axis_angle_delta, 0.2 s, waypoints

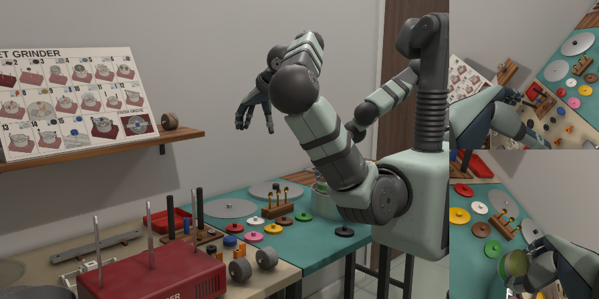R 436 -130 143, 0 0 -100, 100 -10 -1, 32, tips 13 8 104, 13 68 105, 5 38 53, -9 36 47. L 401 211 370, 0 0 -100, -100 0 0, 81, tips 13 10 103, 18 -89 104, 3 -89 105, -11 -90 102. Base. Camera -404 984 573, 75 -62 -23, -64 -77 -2

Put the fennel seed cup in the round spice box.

right position: 1.4 -3.4 -0.4; rotation: -0.06 0.02 -1.00 8.5; gripper: 1.8; thumb: 0.1 1.7 -0.2; index: 0.0 -1.7 -0.3; middle: 0.0 0.0 0.0; ring: 0.0 0.0 0.0
left position: 0.0 0.0 0.0
